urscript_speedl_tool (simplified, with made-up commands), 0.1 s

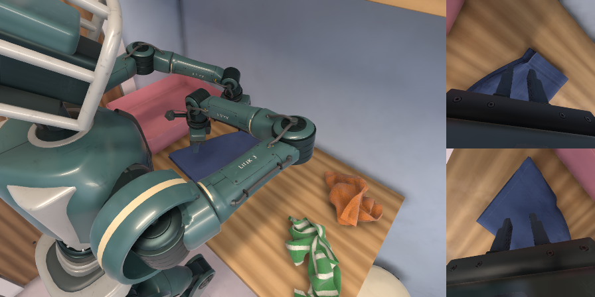R -90 601 590, -13 98 13, -14 -15 98, 32. L 72 626 775, 18 97 18, 93 -11 -35, 25. Base. Camera 1475, 1 72 69, 100 -2 0

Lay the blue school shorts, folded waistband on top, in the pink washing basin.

right: speedl(in_tool([-0.114, -0.029, -0.028, -0.11, 0.04, 0.61]), a=5)
right: rq_move(180)
left: speedl(in_tool([-0.040, -0.076, -0.036, 0.10, -0.20, -0.70]), a=5)
left: rq_move(187)
set_base([0.000, 0.000, 0.00])
